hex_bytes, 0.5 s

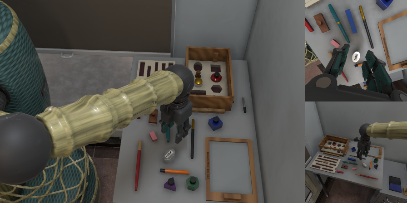R 56 957 644, 0 100 0, 73 0 -68, 44. Camera 1074, -1 78 62, 100 1 0

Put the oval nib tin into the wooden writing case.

67587AA7580A80C7E79C2
